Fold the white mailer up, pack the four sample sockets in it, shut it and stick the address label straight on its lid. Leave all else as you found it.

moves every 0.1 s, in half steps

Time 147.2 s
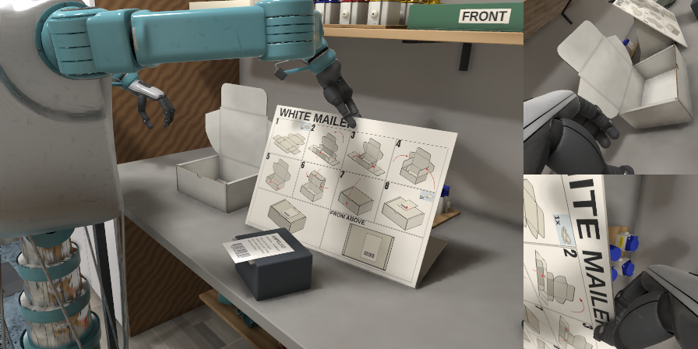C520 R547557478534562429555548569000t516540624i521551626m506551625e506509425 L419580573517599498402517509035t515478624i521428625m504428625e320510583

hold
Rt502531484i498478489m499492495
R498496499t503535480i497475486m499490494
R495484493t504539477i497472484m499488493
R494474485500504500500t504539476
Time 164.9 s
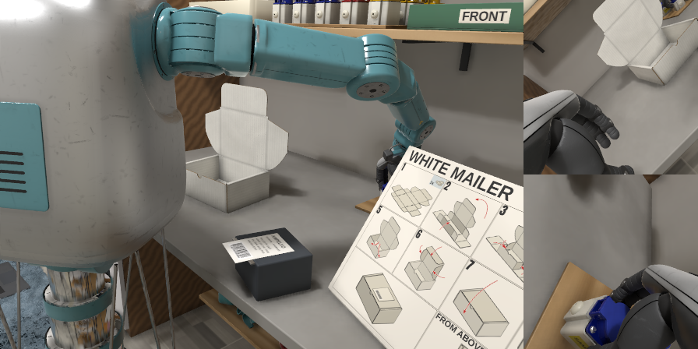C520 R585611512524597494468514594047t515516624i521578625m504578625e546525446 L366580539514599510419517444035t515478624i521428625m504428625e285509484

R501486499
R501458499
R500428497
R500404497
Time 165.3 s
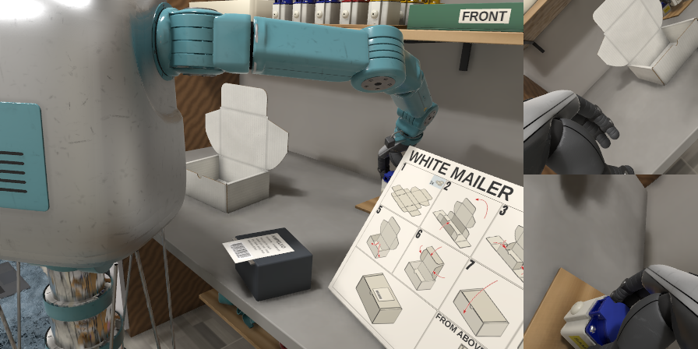C520 R585601512524597494467514594047t515516624i521577625m504578625e547521442 L367580539514599510419517444035t515478624i521428625m504428625e285509484

R481404497499506501500
R449424494499514504500
R417454490499520504500
R399478486499526504500
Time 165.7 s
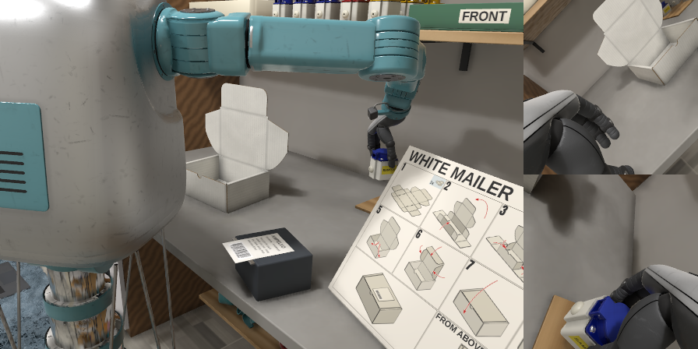C520 R573587510522597491477514596047t515516624i521577625m504578625e548516429 L367580539514599510419517444035t515478624i521428625m504428625e285509484

R390492487497528506500
R388496487497528506500
R386498486497528506500
R387498484497530506500
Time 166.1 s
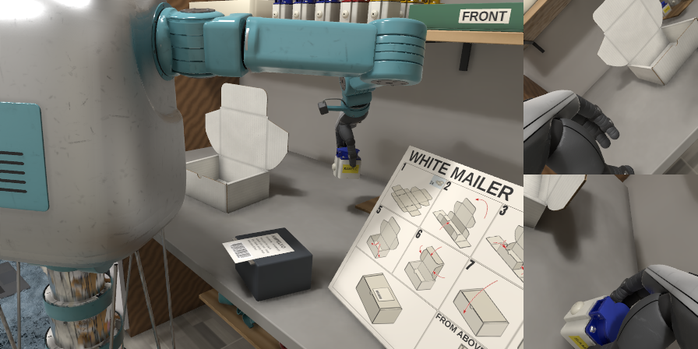C520 R550586507516598485497515599047t515516624i521577625m504578625e547517421 L366580539514599510419517444035t515478624i521428625m504428625e285509484

R387498484499530507500
R388498487499528507500
R388498487496528507500
R389498486496528507500
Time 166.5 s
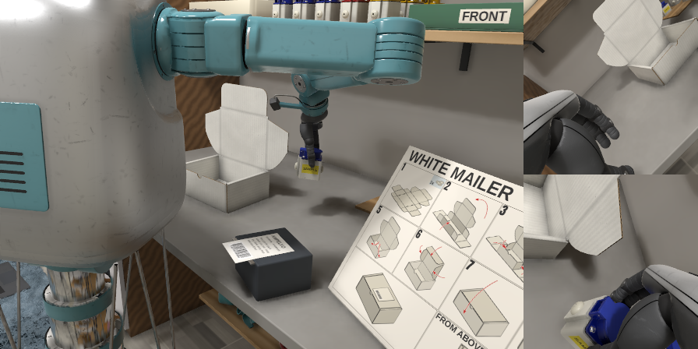C520 R526586503509598481516517597047t515516624i521577625m504578625e547516423 L367580539514599510419517444035t515478624i521428625m504428625e285509484

R389498491497530506500e505494566
R388498501499530504500e502486593
R392500521499528501500e491480629
R397502542499526499500e472484656
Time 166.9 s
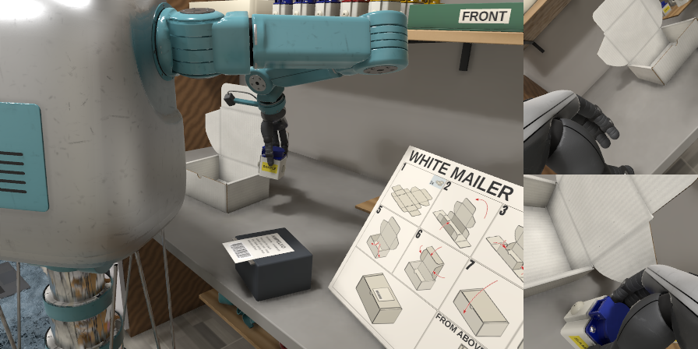C520 R503586505504598479535518592047t515516624i521577625m504578625e547514441 L366580539514599510419517444035t515478624i521428625m504428625e285509484

R402504560498524496500e451488667
R407504570498522496500e431492659
R409504571498522496500e419498643
R409504571500522494500e408504628
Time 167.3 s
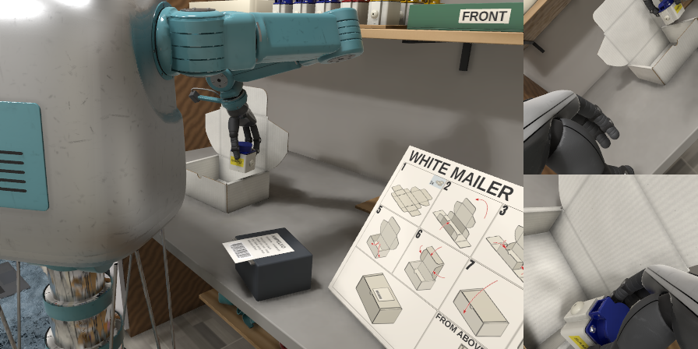C520 R484586519504597477551518584047t515516624i521577625m504578625e534512474 L366580539514599510419517444035t515478624i521428625m504428625e285509484

R407504570498522493500e401508612
R409504571500522494500e397510596
R409504571501522493500e389512583
R410504569501522493500e384516571
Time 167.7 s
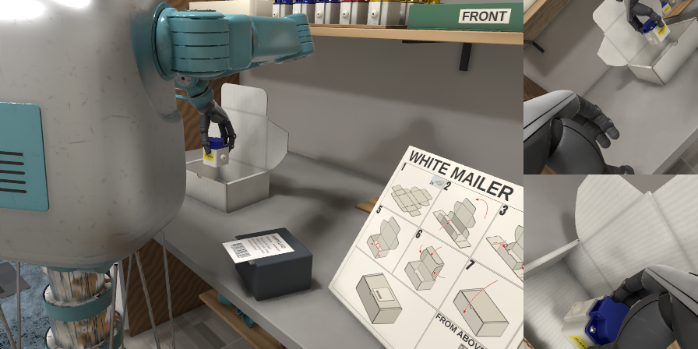C520 R465587534505597476565515575047t515516624i521577625m504578625e513514495 L367580539514599510419517444035t515478624i521428625m504428625e285509484

R426502555500516494500
R463502526
hold
R503498500501500501500
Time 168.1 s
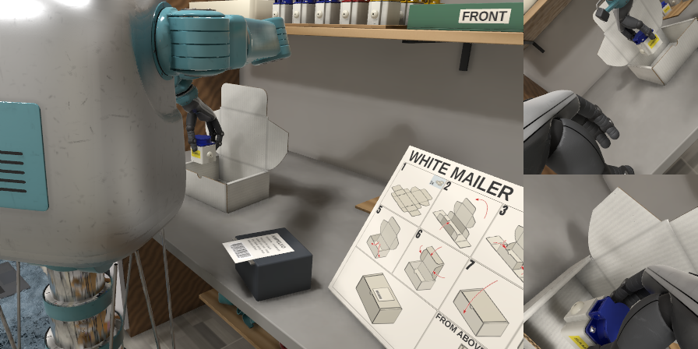C520 R458588539506597475569514571047t515516624i521577625m504578625e500516501 L367580539514599510419517444035t515478624i521428625m504428625e285509484

hold
R500504500
R500528500
R501554501
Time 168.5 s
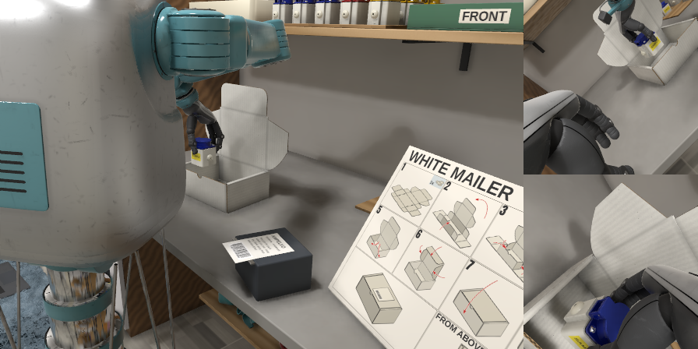C520 R458592539505597475569514571047t515516624i521577625m504578625e500517501 L366580539514599510419517444035t515478624i521428625m504428625e285509484

R501568501
R500570500
R499566499e486534501
R500560500e486528501
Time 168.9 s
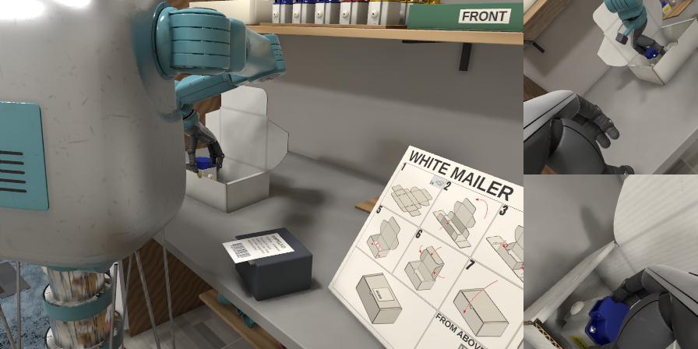C520 R458606539505597475569514571047t515516624i521577625m504578625e498526501 L366580539514599510419517444035t515478624i521428625m504428625e285509484

R501546501
R501532499
R500514500
R500504500
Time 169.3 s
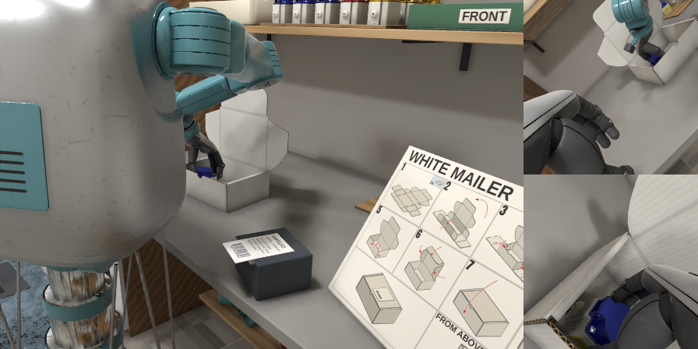C520 R458611539505597476569514571047t515516624i521577625m504578625e496530501 L367580539514599510419517444035t515478624i521428625m504428625e285509484

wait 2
R500500500t501516498i500490499m500495499
Rt500501500i500499500m500499500
Rt500499500i500501500m500501500
Rt500499500i500501500m500502500
Rt500499500i500502500m500502500
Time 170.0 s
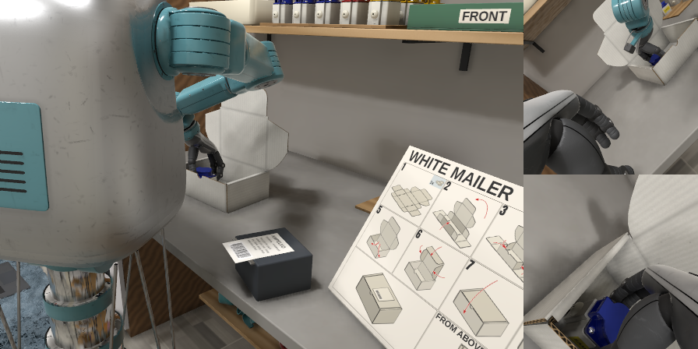C520 R458612539505597476569514571051t515513625i521579625m504579626e496530501 L366580539514599510419517444035t515478624i521428625m504428625e285509484

Rt500498500i500503500m500503500
Rt500496500i500504500m500503500
Ri500502500m500502500
hold
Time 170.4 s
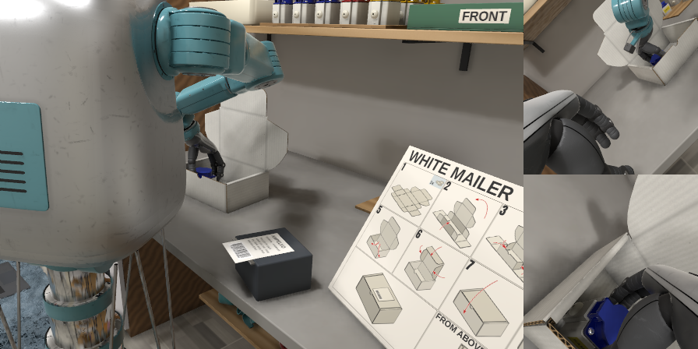C520 R458611539505597476569514571057t514511625i521583625m504583625e496530501 L367580539514599510419517444035t515478624i521428625m504428625e285509484

Rt500498499i500499500
R500482500
R500448500
R510426492500498500500
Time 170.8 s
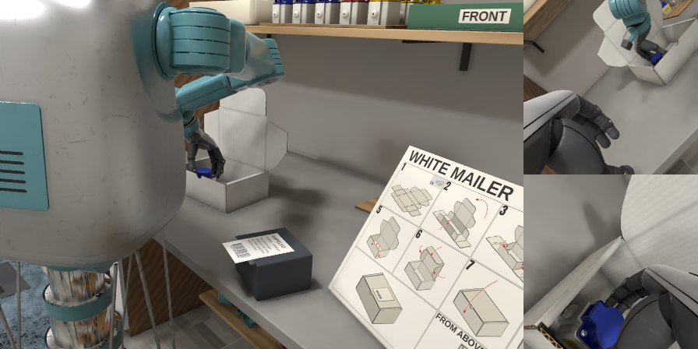C520 R458607539505597476569514571058t514509624i521582625m504583625e497527501 L366580539514599510419517444035t515478624i521428625m504428625e285509484

R524426479501492501500e545448489
R549444461500484503500t501501501
R572468444499476504500t501502501
R587484433499472507500
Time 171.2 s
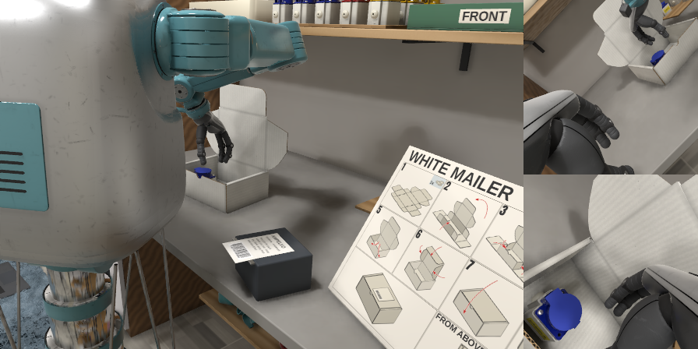C520 R467595532506597477561515578058t515510624i521582625m504583625e512518495 L366580539514598510419517444035t515478624i521428625m504428625e285509484

R590490428499472507500
R591490426499470507500e604478397
R590490428499470507500e596480382
R590490428499470507500e590486363
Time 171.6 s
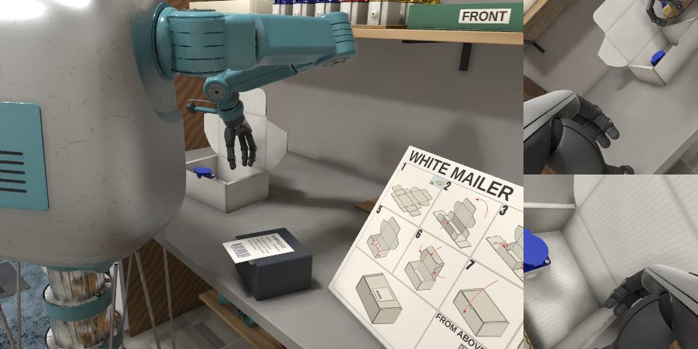C520 R486593517506597478542517589057t515511625i521582625m504583625e534514474 L366580539514598510419517444035t515478624i521428625m504428625e285509484

R591490426499472507500e576498345
R593490433500470506500e560500333
R596492442500468503500e540514325
R603494455501468499500
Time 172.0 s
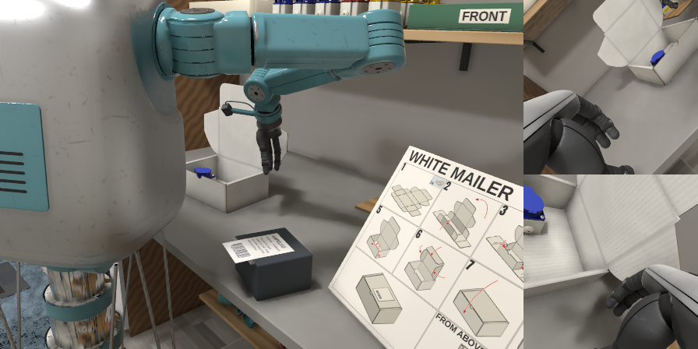C520 R505591503506598480520518596057t515511625i521582625m504583625e547515440 L367580539514598510419517444035t515478624i521428625m504428625e285509484

R612498472503468494500
R615500486504466490500
R616500492504464490500
R614500493504464490500
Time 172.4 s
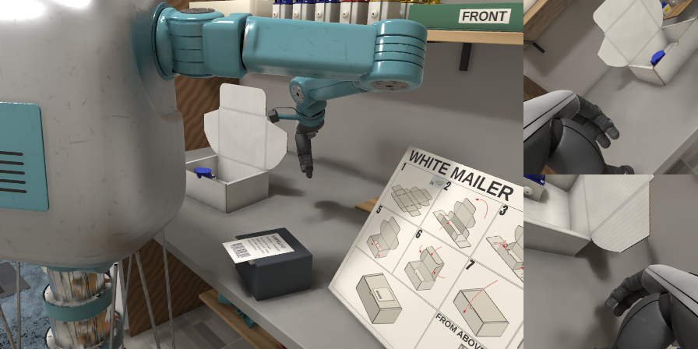C520 R529590499515598485497515599057t515511625i521582625m504583625e547518417 L366580539514598510419517444035t515478624i521428625m504428625e285509484

R614500493505466488500
R614502493505466488500
R614502493505464488500
R614500493505464488500e499502501
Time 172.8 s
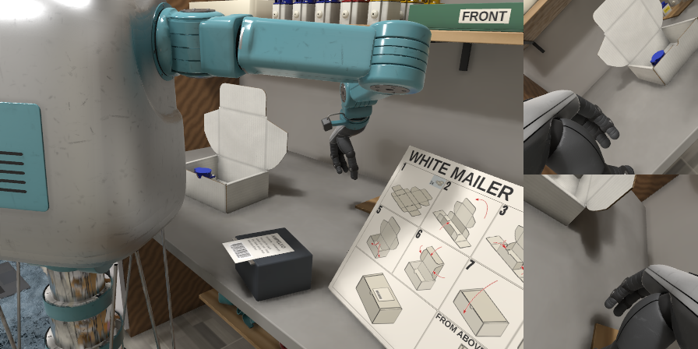C520 R553591498525597494474513596057t515511625i521582625m504583625e545518411 L366580539514599510419517444035t515478624i521428625m504428625e285509484

R614500493505464488500e502506513
R614502493502464489500
R614502493502464489500
R612502493505464488500
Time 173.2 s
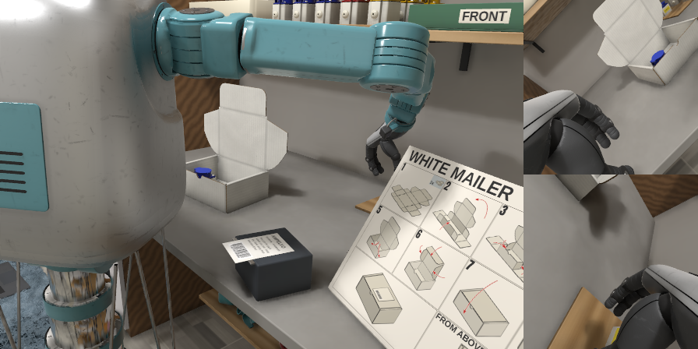C520 R578591497532595503452513586057t515511625i521582625m504583625e546518416 L366580539514599510419517444035t515478624i521428625m504428625e285509484

R612502493505466488500
R592500494504472490500
R550498499
hold
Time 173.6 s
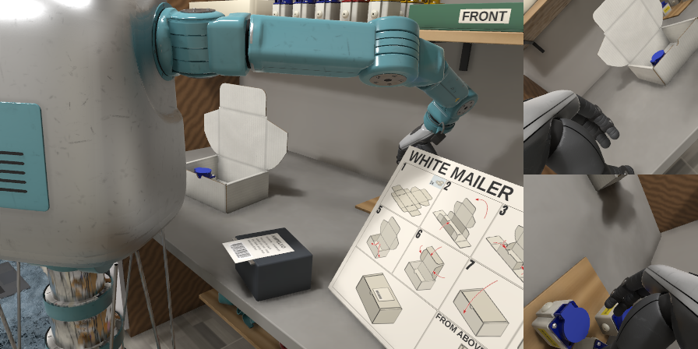C520 R595591497535593513437514576057t515511625i521582625m504583625e548517429 L367580539514599510419517444035t515478624i521428625m504428625e285509484

hold
hold
R501534501t500498500i500503500m500503500
R501564501t500496500i500504500m500504500
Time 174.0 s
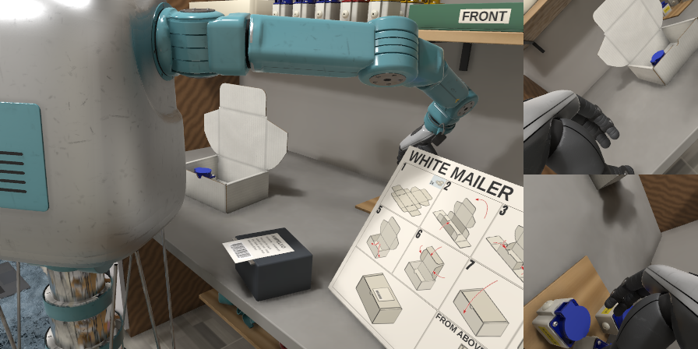C520 R595593497536593513437514576058t515511625i521583626m504583625e548517430 L366580539514599510419517444035t515478624i521428625m504428625e285509484

R500572500
R499562501501500499500e497532524
R499556499e497534521
R500552497e494534522
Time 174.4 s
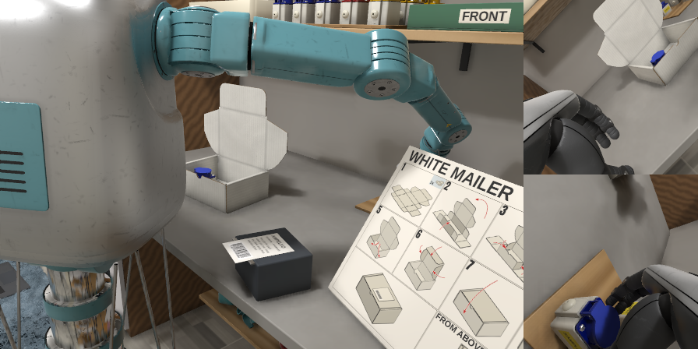C520 R595607497536592513437514577064t515507625i521586625m504586625e547523437 L366580539514599510419517444035t515478624i521428625m504428625e285509484

R500532500e495522512
hold
hold
hold
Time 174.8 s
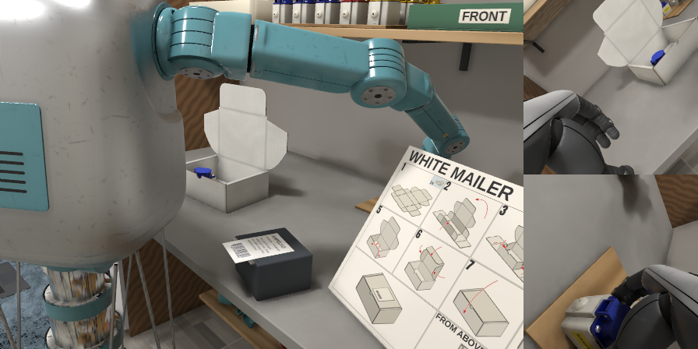C520 R595611497536592513437514577064t515507625i521586625m504586625e547526438 L366580539514599510419517444035t515478624i521428625m504428625e285509484

hold
Rt500504500i500496500m500495500
hold
Ri500495500m500495500
Rt500504500i500495500m500495500
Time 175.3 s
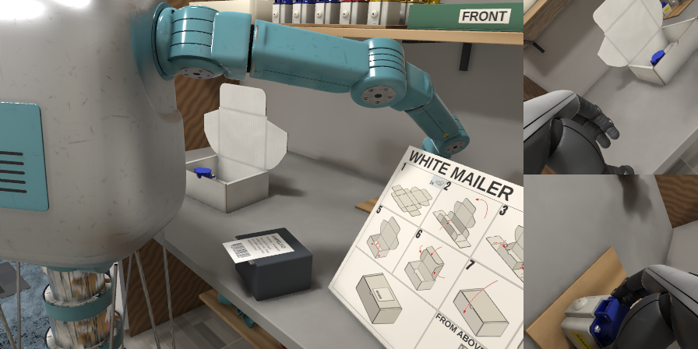C520 R595611497536592513437514576057t515511625i521582626m504582626e547526438 L366580539514599510419517444035t515478624i521428625m504428625e285509484

Ri500495500m500495500
Rt500504500i500495500m500495500
Rt500499500i500498500m500494500
Rt500505499i500497499m500498499
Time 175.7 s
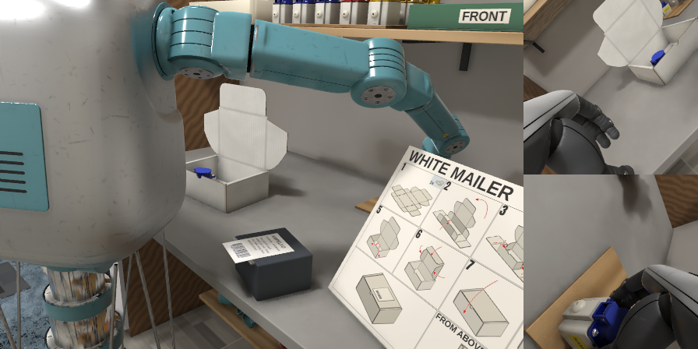C520 R595611497536592513437514577051t515512625i521578626m504577626e547526438 L366580539514599510419517444035t515478624i521428625m504428625e285509484

Rt501517497i500490498m501496498
Rt502529495i500484497m501493498
Rt502529494i500482497m500491498
Rt502530493i499480496m500489497
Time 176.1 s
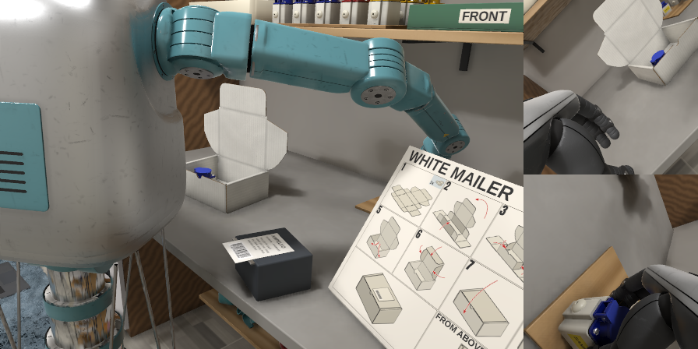C520 R595611497536592513437514577047t515515624i521577625m504577625e547526438 L366580539514599510419517444035t515478624i521428625m504428625e285509484

Rm500488497
hold
R500486500
R500460500
R500428500
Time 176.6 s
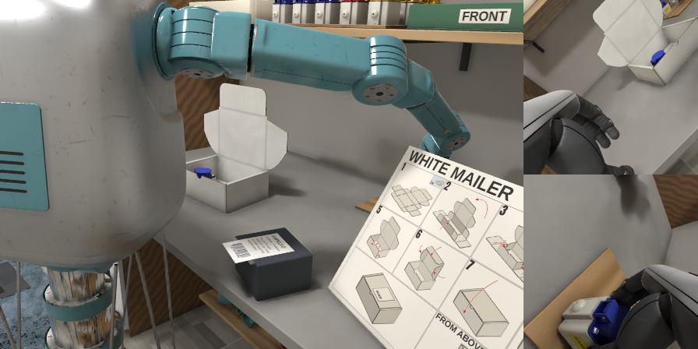C520 R595607497536592513437514576047t516515624i521577625m504576625e547524436 L367580539514599510419517444035t515478624i521428625m504428625e285509484

R500404500
R482406502500506503500
R451426504497514506500
R420452505496524507500
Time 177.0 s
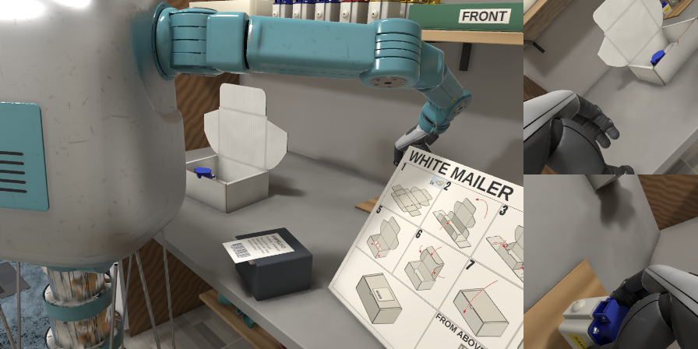C520 R591590497535593511440514579047t516515624i521577625m504576625e548517424 L367580539514599510419517444035t515478624i521428625m504428625e285509484

R400476506495530509500
R390492508496532510500
R387498508496532510500
R387498508498534511500
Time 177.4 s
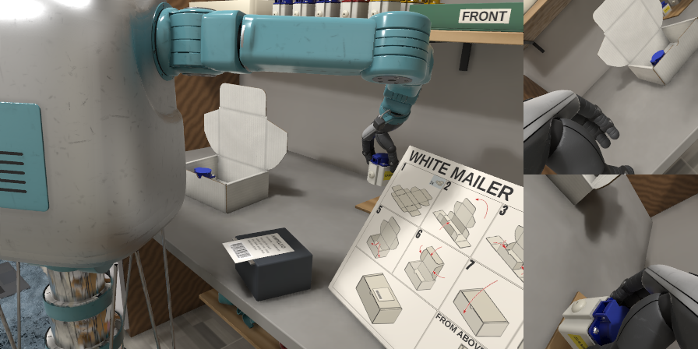C520 R569586498531595500458514590047t516515624i521577625m504576625e546515413 L367580539514599510419517444035t515478624i521428625m504428625e285509484

R388496507496534513500
R388496507495534512500
R388498507495534512500
R390498508495534512500
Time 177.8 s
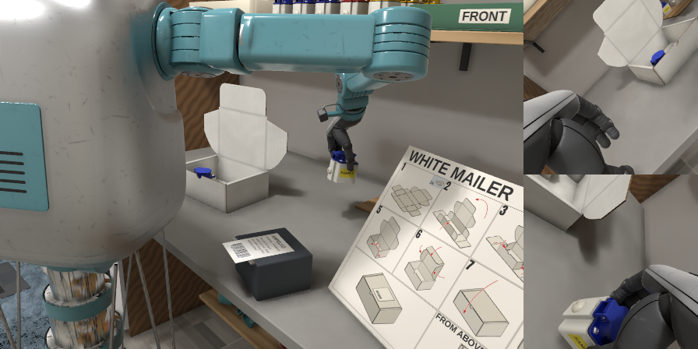C520 R545586499523597491480514597047t516515624i521577625m504576625e546513412 L366580539514599510419517444035t515478624i521428625m504428625e285509484

R390498508495534512500
R390498508496534510500
R388498507496534510500
R390498511496534510500
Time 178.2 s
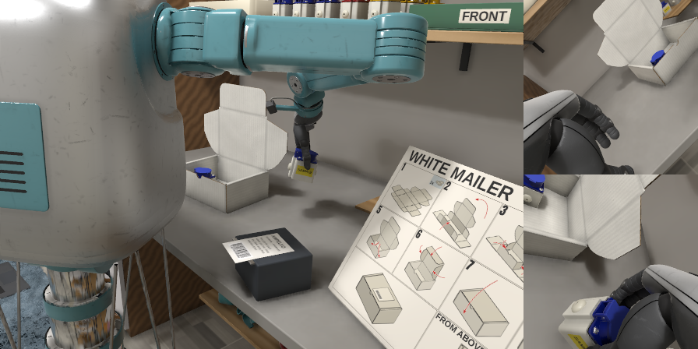C520 R522585500513598483503517599047t516515624i521577625m504576625e547516421 L366580539514599510419517444035t515478624i521428625m504428625e285509484

R392500518495536506500
R397502530496536499500e495526633
R404504543497536492500e477526660
R415502552495536487500e456524668
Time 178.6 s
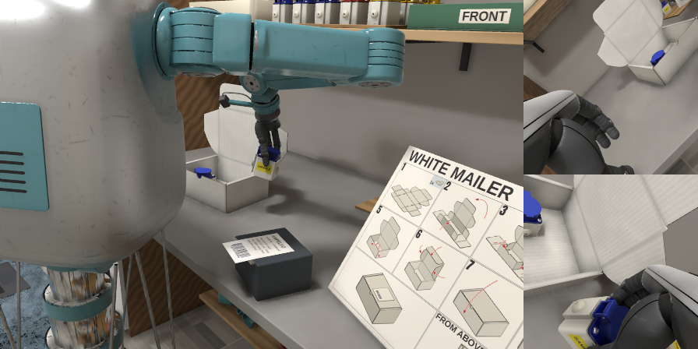C520 R500586505509597478528519594047t516515624i521577625m504576625e546521447 L367580539514599510419517444035t515478624i521428625m504428625e285509484

R419504553494536483500e436520666
R421506555494534483500e417518654
R419506556495534482500e405516638
R419506556495534482500e393498624
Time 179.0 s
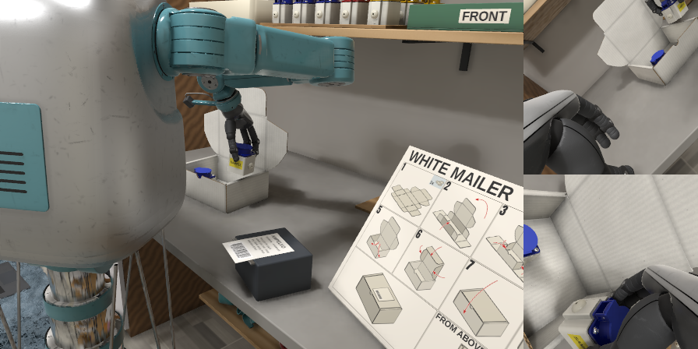C520 R484587517514595471553518583047t516515624i521577625m504576625e530525479 L366580539514599510419517444035t515478624i521428625m504428625e285509484

R419506556495532482500e381474613
R438504544496526486500e403470580
R469500523e451482536
hold
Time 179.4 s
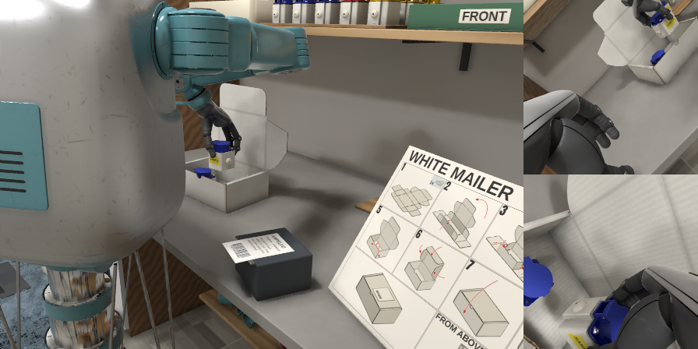C520 R472588525517592465569514571047t516515624i521577625m504576625e511521496 L366580539514599510419517444035t515478624i521428625m504428625e285509484

hold
hold
hold
hold
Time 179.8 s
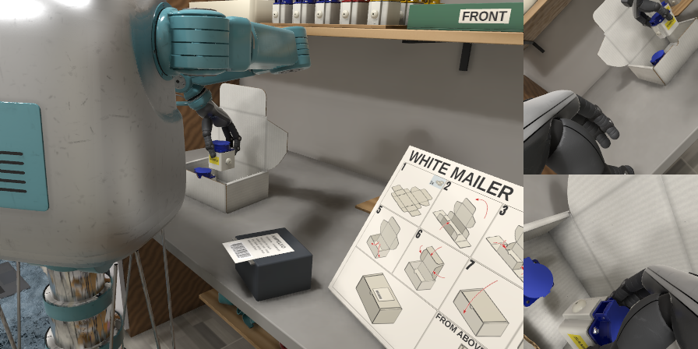C520 R472588525517592466568514572047t516515624i521577625m504576625e511521495 L366580539514599510419517444035t515478624i521428625m504428625e285509484

R500528500500502500500t501529493e493498505
R500556500e485508508
R499570501e487524505
R499568501e487534502
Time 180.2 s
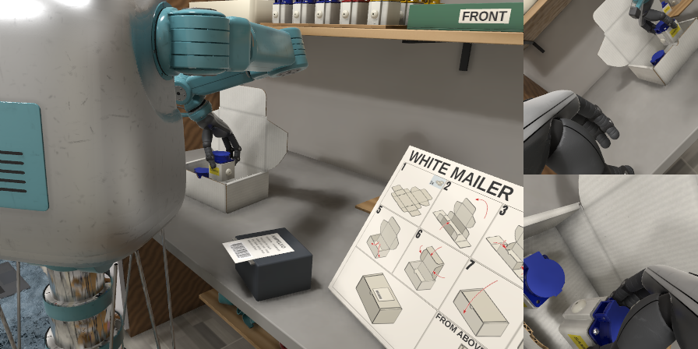C520 R472597525517592465569514571047t515515624i521577625m504576625e509523497 L366580539514599510419517444035t515478624i521428625m504428625e285509484

R500566500e489536501
R501560499e489534501
R500546500e492526500
R500530500
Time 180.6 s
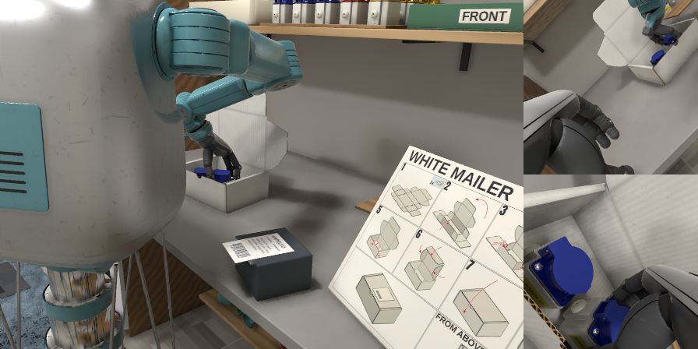C520 R472609525517592465569514571047t515515624i521577625m504576625e507530497 L366580539514599510419517444035t515478624i521428625m504428625e285510484

R500516500
R500506500
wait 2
Rt500515498i500490499m500494499
Rt500501500i500499500m500499500
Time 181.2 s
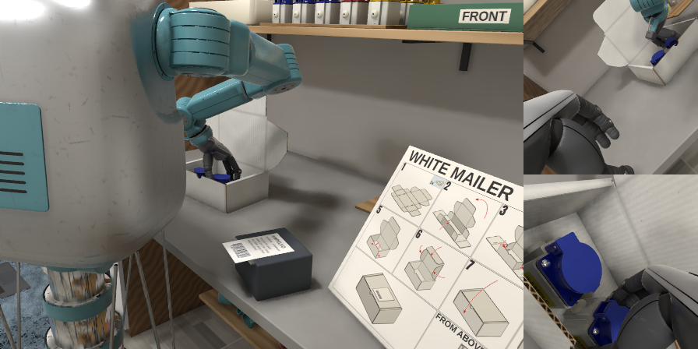C520 R472612525517592465569514571048t515515624i521577626m504577626e506531497 L366580539514599510419517444035t515478624i521428625m504428625e285510484

Rt500499500i500501500m500501500
Rt500499500i500501500m500502500
Rt500499500i500502500m500502500
Rt500498500i500503500m500502500
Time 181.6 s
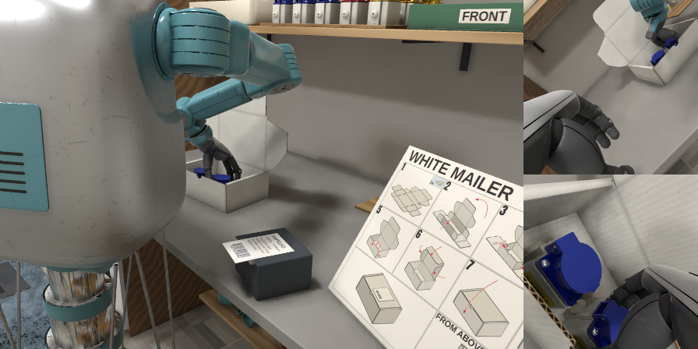C520 R472612525517592465569514571052t515512625i521579626m504579626e506531497 L366580539514599510419517444035t515478624i521428625m504428625e285510484

Rt500496500i500504500m500503500
Ri500502500
hold
Rt500497500
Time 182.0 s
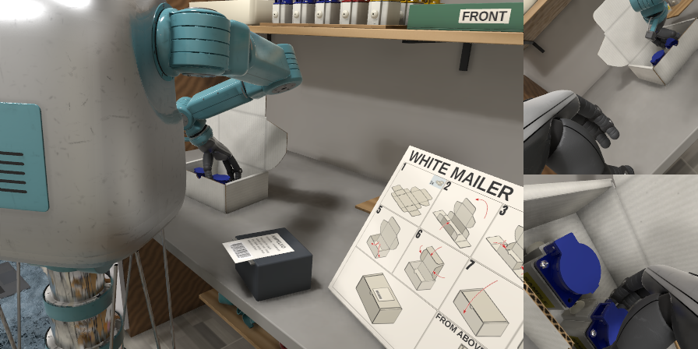C520 R472611525517592465569514571058t515510625i521582626m504582626e506531497 L367580539514599510419517444035t515478624i521428625m504428625e285509484

R500482500t500498499
R500448500t500498499
R510426495501502501500
R527424482504504504500
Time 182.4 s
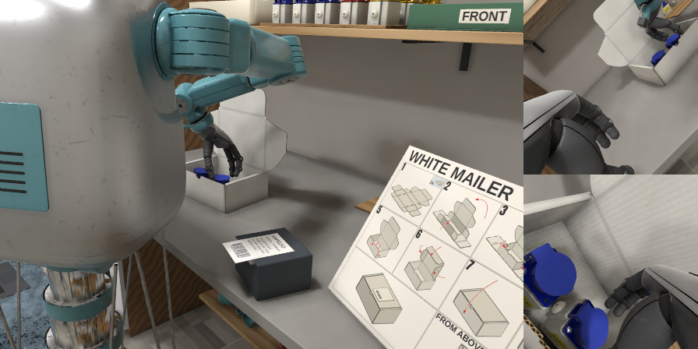C520 R473601525516593466569514571060t515508624i521582626m504582626e509526496 L366580539514598510419517444035t515478624i521428625m504428625e285509484

R554440465506506508500t500502501e572456457
R578462447509510514500t500503501
R592478435512512516500t500504501
R596486430512512516500
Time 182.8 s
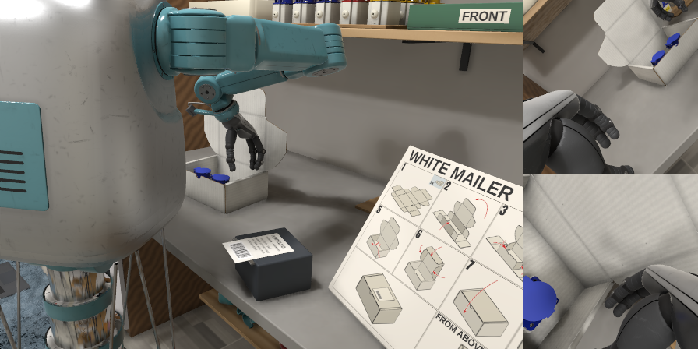C520 R489593513504596473572516567056t515511625i521582626m504582626e528520482 L367580539514598510419517444035t515478624i521428625m504428625e285509484

R596486433512512516500
R599486439511512515500
R606488458509510508500
R611492485507508501500
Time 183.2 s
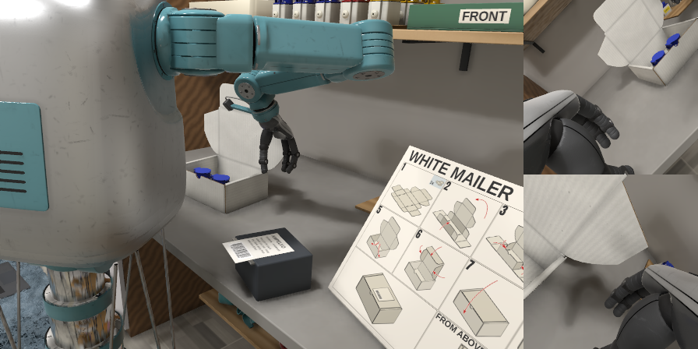C520 R510591503494598481576517563056t515512625i521582626m504582626e545518452 L367580539514598510419517444035t515478624i521428625m504428625e285509484

R612496510505508494500
R612500526504506490500e508488459
R611500533502506489500e503492479
R609498534504506487500e502498486
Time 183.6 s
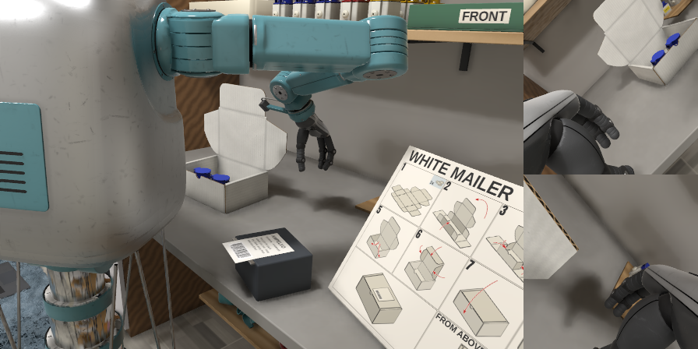C520 R533590509499599483580511560055t515512625i521582626m504582626e547516441 L366580539514599510419517444035t515478624i521428625m504428625e285509484

R608500533504506487500e501500493
R608500536504506487500
R608502536504506487500
R606502535504504487500
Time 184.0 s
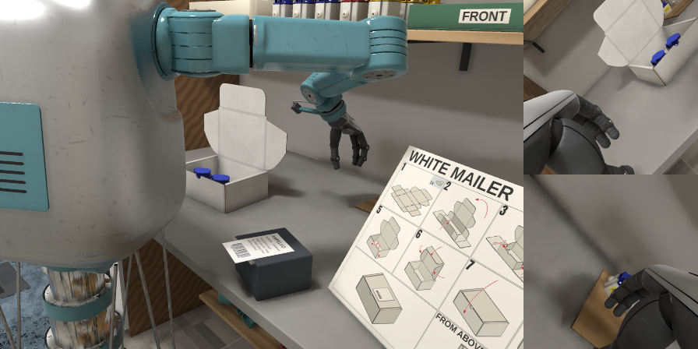C520 R556591516507599485583503556055t515512625i521582626m504582626e547516441 L366580539514599510419517444035t515478624i521428625m504428625e285509484

R608500533504504487500
R609500534505506486500
R608502536505506486500
R608502536504504487500e490500547
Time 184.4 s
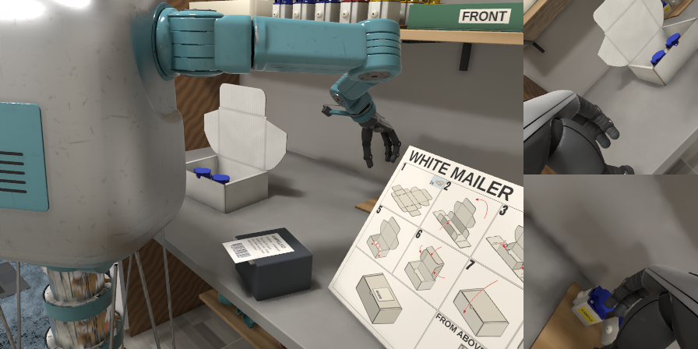C520 R579591523515598487584494553055t515512625i521582626m504582626e546517447 L366580539514599510419517444035t515478624i521428625m504428625e285509484

R608500536504504487500
R607498537506506487500
R582502529504504490500
R542502516503502494500
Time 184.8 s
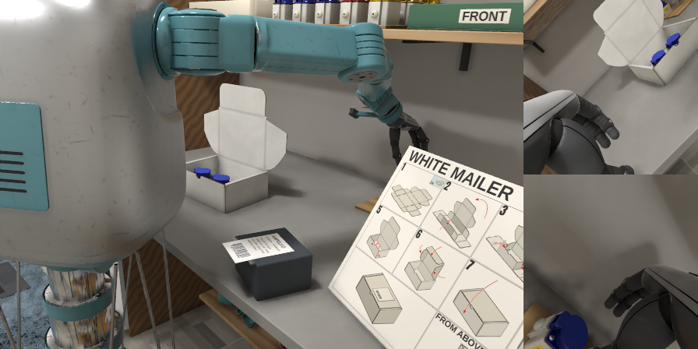C520 R599591529522597488585487551055t515512625i521582626m504582626e543519458 L367580539514599510419517444035t515478624i521428625m504428625e285509484

hold
hold
hold
hold
